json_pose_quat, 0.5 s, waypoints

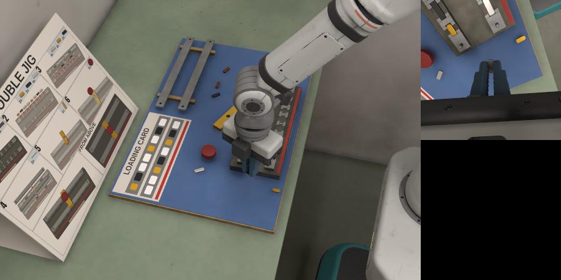R 442 86 74, 1 1 -100, -94 34 0, 7. Camera 269 738 991, 23 -59 -77, -94 -33 -3
{"arm": {"position": [0.442, 0.086, 0.074], "rotation": [0.006, -0.573, 0.819, 0.001], "gripper": 0.007}}

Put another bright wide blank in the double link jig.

{"arm": {"position": [0.416, -0.006, 0.071], "rotation": [0.000, -0.715, 0.699, -0.002], "gripper": 0.000}}
